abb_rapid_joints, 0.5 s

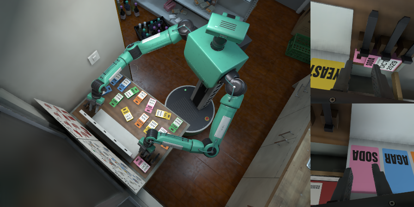R joints 63 24 -53 58 58 -57 -16, 871 -203 151, 55 29 -78, -59 80 -13, 34. L joints 51 32 -57 89 30 -84 63, 724 234 92, 47 17 -86, -32 95 0, 34. Torso joints 740. Base. Camera 745 407 1441, -20 -30 -93, -85 53 1
T_ROB_R: MoveAbsJ [62.8,23.9,-53.3,57.8,58.3,-57.1,-15.5], vmax, fine, tool0;
T_ROB_R: g_MoveTo 34.1;
T_ROB_L: MoveAbsJ [50.9,32.0,-57.2,88.6,29.9,-83.6,63.4], vmax, fine, tool0;
T_ROB_L: g_MoveTo 33.5;
Set_torso [740.4];
Set_base [0.0,0.0,0.0];

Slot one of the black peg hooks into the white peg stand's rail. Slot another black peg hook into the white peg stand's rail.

T_ROB_R: MoveAbsJ [66.0,18.7,-53.1,37.0,58.8,-57.1,-10.4], vmax, fine, tool0;
T_ROB_L: MoveAbsJ [50.8,32.0,-57.3,88.6,29.9,-83.5,63.4], vmax, fine, tool0;
Set_torso [741.5];
